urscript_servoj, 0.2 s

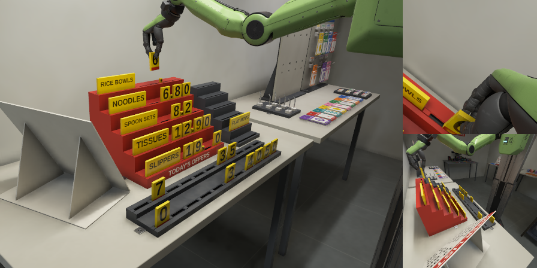R joints 59 5 53 -78 5, 747 -211 352, -4 1 -100, 99 -14 -4, 3, tips 15 37 124, 24 55 126, 7 55 125, -10 42 56. Torso joints 859. Base. Camera 109 791 526, 37 -85 -36, -90 -42 7
servoj([1.0273, 0.0813, 0.9304, -1.3528, 0.0813])
rq_move(247)
set_thumb([0.015, 0.037, 0.124])
set_index([0.024, 0.055, 0.126])
set_middle([0.007, 0.055, 0.125])
set_ring([-0.010, 0.042, 0.056])
set_torso([0.859])
set_base([0.000, 0.000, 0.0000])

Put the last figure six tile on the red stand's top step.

servoj([1.0286, 0.0801, 0.9283, -1.3522, 0.0810])
rq_move(255)
set_thumb([0.017, 0.051, 0.119])
set_index([0.022, 0.047, 0.123])
set_middle([0.006, 0.047, 0.122])
set_base([0.003, 0.000, -0.0700])
